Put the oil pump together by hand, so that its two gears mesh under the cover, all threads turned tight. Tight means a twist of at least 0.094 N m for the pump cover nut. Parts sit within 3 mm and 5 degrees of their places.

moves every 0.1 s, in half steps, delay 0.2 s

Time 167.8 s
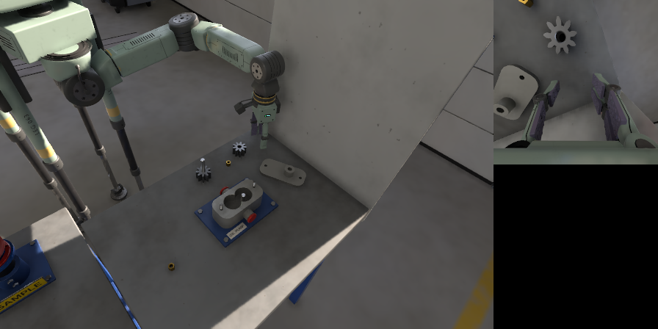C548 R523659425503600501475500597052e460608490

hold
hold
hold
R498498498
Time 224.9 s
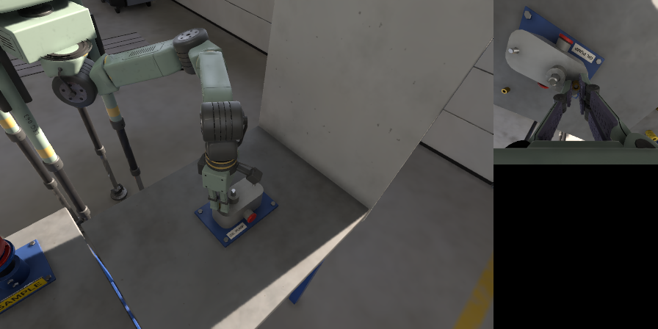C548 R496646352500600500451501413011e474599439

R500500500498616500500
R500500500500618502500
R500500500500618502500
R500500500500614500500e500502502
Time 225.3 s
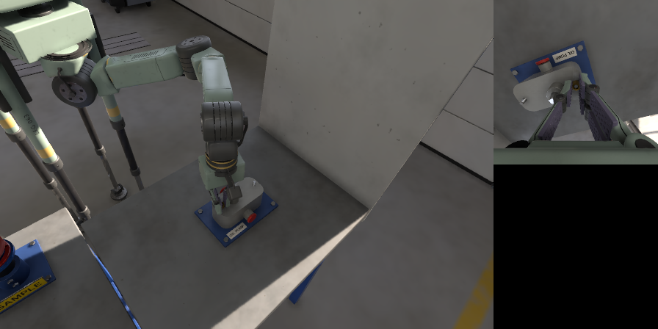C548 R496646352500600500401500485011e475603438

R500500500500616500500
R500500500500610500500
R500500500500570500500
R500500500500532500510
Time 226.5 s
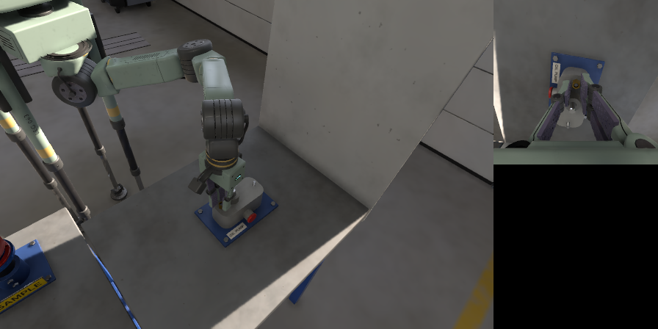C548 R496643352500600500411500545017e475602438

R500496500500384500500
R500498500500380500500
R500500502500384500500
R500500500500382500500
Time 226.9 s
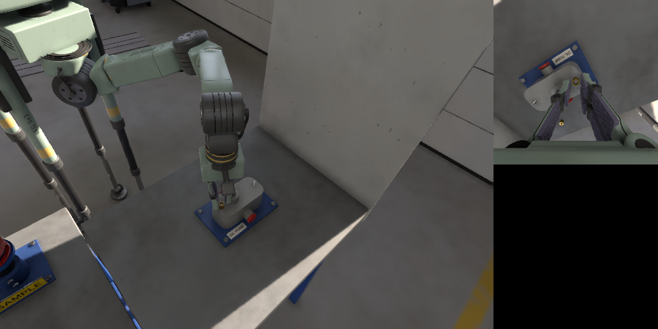C548 R496641352500600500409500459017e473597438

R498500500500382500500
R500500500500384500500
R500500500500382500500e496492503
R500500500500380500500
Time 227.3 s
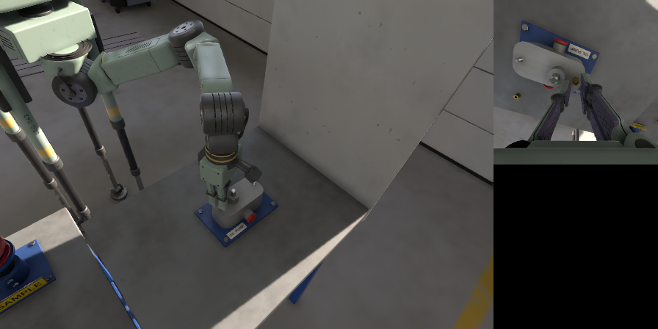C548 R496641352500600500475500403017e471592438

R500500500500382500500e502504500
R500502500500392500500e502506502
R500520500500432500500
R500532500500476500483
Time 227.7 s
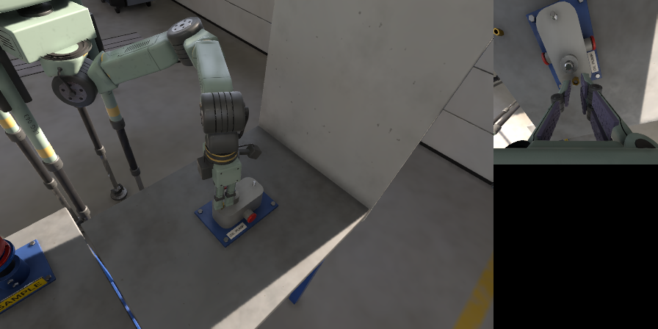C548 R496642352500600500558500419017e471592438

R500526500500496500500
hold
hold
hold
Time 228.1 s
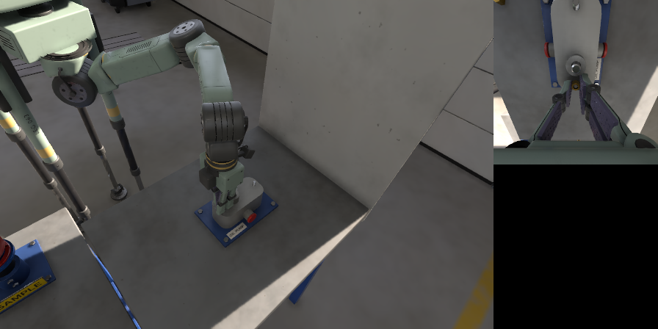C548 R496646352500600500567500426013e472593439

hold
hold
hold
R500500500500508500500
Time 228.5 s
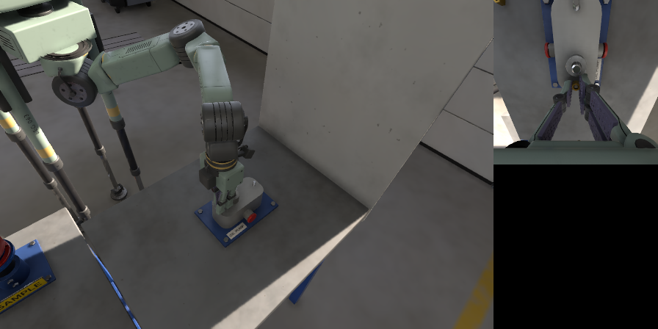C548 R496646352500600500567500426011e472593439

R500500500500550500500
R500500500500594500500
R500500500500614500500
R500500500500614500500
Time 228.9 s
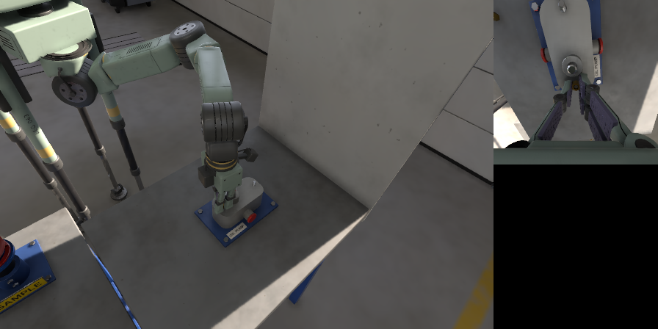C548 R496646352500600500535500406011e473595439

R500500500500616500500e510530498
R500500500500616500500
R500500500500616500500
R500500500500614502500
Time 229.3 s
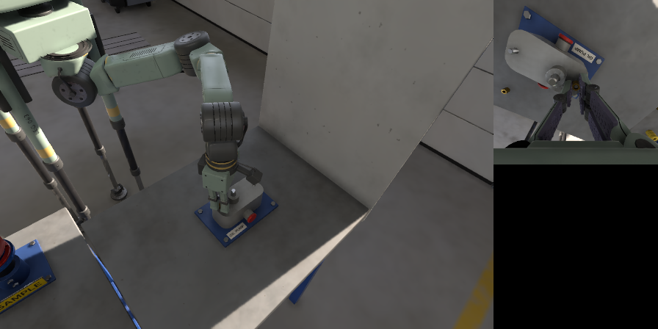C548 R496646352500600500449501414011e474601439

R500500500500618502500
R500500500500616500500
R500500500500616500500e502506500
R500500500500616502500e498492500
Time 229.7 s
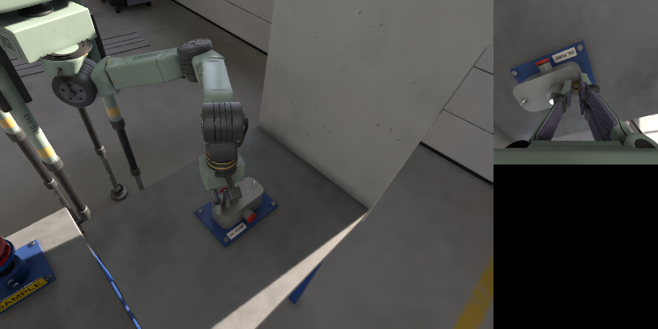C548 R496646352500600500401500484011e475605438

R500500500500618502500
R500500500500610500500
R500500500500570500500
R500500500500530500510
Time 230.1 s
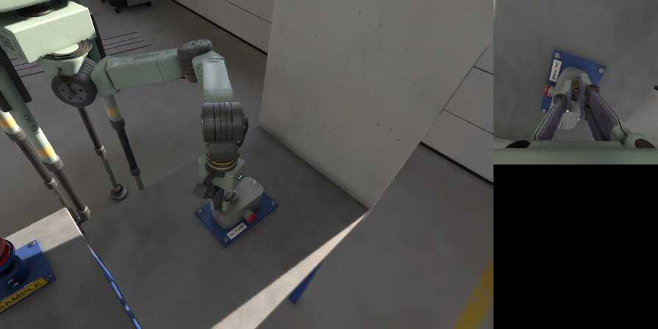C548 R496647352500600500424500565011e476605438

R500500500500508500506
hold
hold
hold
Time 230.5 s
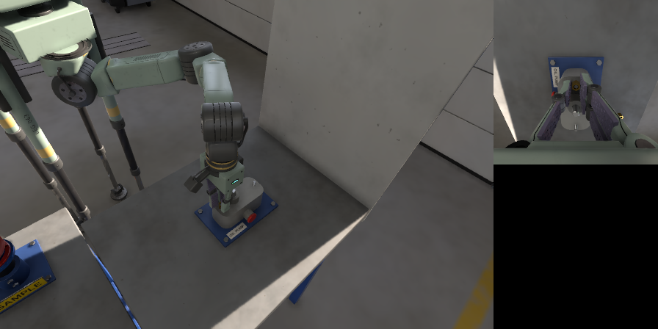C548 R496647352500600500433500574017e476605438

hold
R498484500500450500500
R498468500500402500500
R500472500500384500500
R500488500500380500500
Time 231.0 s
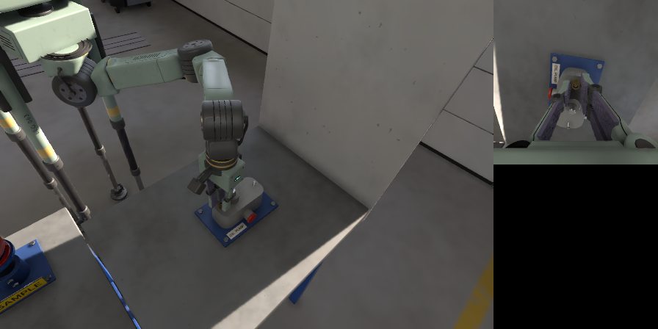C548 R496643352500600500411500546017e475602438

R500498500500384500500
R500498500500384500500
R500500502500384500500
R500500500500382500500
